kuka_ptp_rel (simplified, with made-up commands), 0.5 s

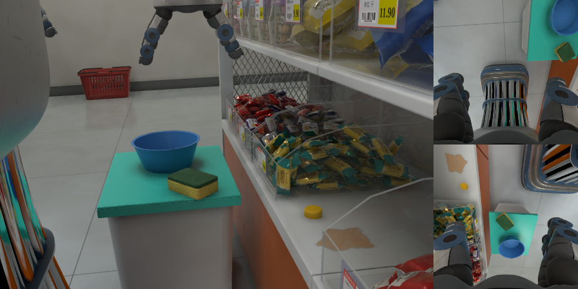R joints 16 47 -29 130 -39 -6 -85, 276 -353 295, 0 0 -100, 0 100 0, 115, tips 0 -72 116, 15 70 117, -15 70 117. L joints -36 67 -21 98 2 26 114, 447 -27 336, 0 0 -100, 0 -100 0, 115, tips 0 72 116, 15 -71 117, -15 -71 117. Torso joints 42. Camera -416 -311 349, 95 -11 -30, -12 -99 -4

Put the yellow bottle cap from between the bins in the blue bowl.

R: PTP_REL {A1 0.07, A2 0.62, A3 -0.04, A4 -0.17, A5 1.01, A6 -0.48, A7 -0.88}
L: PTP_REL {A1 0.13, A2 0.41, A3 0.10, A4 -0.02, A5 0.01, A6 -0.44, A7 0.04}
SET_torso({t1 -28.5})
